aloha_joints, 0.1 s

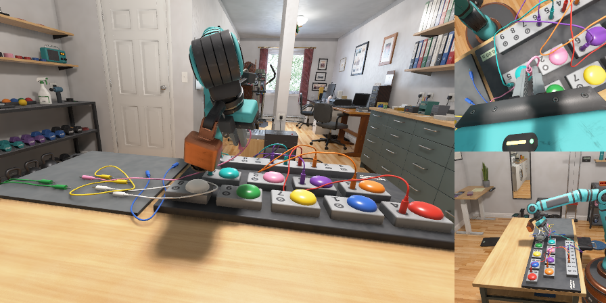R joints -26 15 88 18 109 31, 594 338 153, -60 3 -80, 5 100 0, 11. Base. Camera 1115 511 289, -89 -35 -29, -38 92 3
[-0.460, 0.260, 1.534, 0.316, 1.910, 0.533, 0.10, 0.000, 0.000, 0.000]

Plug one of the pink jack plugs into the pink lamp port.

[-0.474, 0.299, 1.562, 0.319, 1.857, 0.508, 0.00, 0.000, 0.000, 0.000]
